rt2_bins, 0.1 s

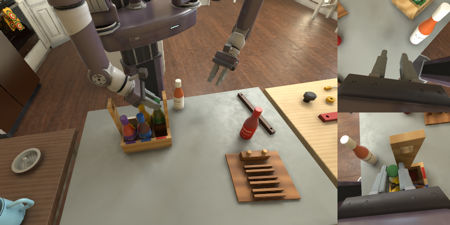R 338 -134 166, 25 62 -75, 93 -38 0, 25. L 334 156 136, 16 -65 -75, -97 -23 0, 32. Base. Camera 755 -290 614, -59 29 -75, 51 86 -7

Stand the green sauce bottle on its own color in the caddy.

0 127 128 127 128 128 128 146 128 128 128 128 128 128 168 128 128 128
